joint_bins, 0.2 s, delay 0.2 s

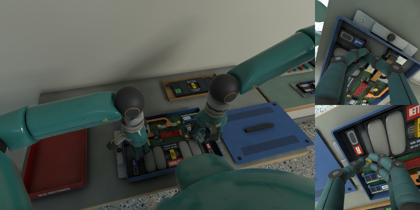R joints 103 55 -103 127 -93 62 -161, 329 -118 42, 0 1 -100, 30 95 1, 5, tips 0 -12 145, 12 11 147, -12 9 146. L joints 72 51 -66 126 -102 92 114, 332 117 48, 0 0 -100, 90 44 0, 0, tips 0 5 144, 12 -8 147, -12 -7 146. Torso joints 484. Base. Camera 49 127 592, 63 -17 -76, -24 -97 2

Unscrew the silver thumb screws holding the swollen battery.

129 129 128 129 128 128 128 0 128 127 129 128 129 129 128 129 128 126 127 132 129 127 132 204 0 128 128 128 128 128 128 128 128 128 127 128 128 128
